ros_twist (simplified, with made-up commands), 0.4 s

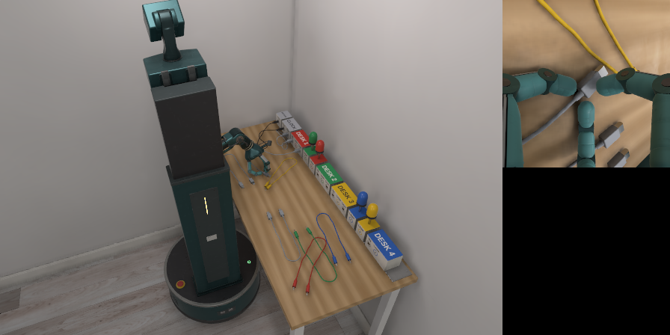R 36 -341 9, -57 -27 -77, -72 62 31, 23, tips 0 -20 136, 18 10 136, -17 10 135. Base. Camera -1259 140 1287, 71 -23 -67, -34 -94 -4

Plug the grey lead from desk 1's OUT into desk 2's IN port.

twist: {linear: {x: 0.000, y: -0.001, z: 0.000}, angular: {x: 0.00, y: 0.00, z: 0.00}}
gripper: {position: 0.014}
thumb: {thumb_x: 0.000, thumb_y: 0.013, thumb_z: 0.000}
index: {index_x: -0.011, index_y: -0.004, index_z: 0.000}
middle: {middle_x: 0.009, middle_y: -0.005, middle_z: 0.001}
cmd_vel: {linear: {x: 0.000, y: 0.000}, angular: {z: 0.000}}
